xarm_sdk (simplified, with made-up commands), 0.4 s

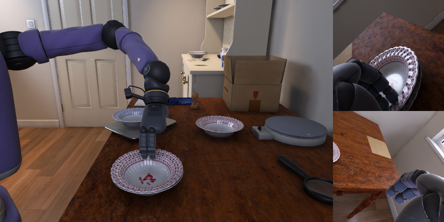R 407 73 291, 0 0 -100, 100 0 0, 83, tips 17 -11 104, 26 92 107, 7 92 107. L 584 401 53, 0 0 -100, -71 70 0, 13, tips 17 -27 105, 26 -55 106, 7 -55 106. Camera 1003 59 331, -69 66 -31, 69 72 0
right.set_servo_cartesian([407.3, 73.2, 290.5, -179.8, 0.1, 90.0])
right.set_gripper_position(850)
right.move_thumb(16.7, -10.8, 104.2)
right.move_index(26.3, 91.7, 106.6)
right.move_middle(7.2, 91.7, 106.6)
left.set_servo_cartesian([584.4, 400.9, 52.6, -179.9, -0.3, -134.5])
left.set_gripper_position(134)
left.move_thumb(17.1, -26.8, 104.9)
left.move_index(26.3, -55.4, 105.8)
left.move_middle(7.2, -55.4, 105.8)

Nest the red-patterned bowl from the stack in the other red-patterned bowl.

right.set_servo_cartesian([407.1, 73.4, 290.9, -179.9, 0.1, 90.0])
left.set_servo_cartesian([584.0, 400.6, 63.0, -167.2, -0.2, -134.5])
left.set_gripper_position(2)
left.move_thumb(20.2, -56.5, 90.9)
left.move_index(26.3, -32.4, 93.9)
left.move_middle(7.2, -42.4, 100.9)
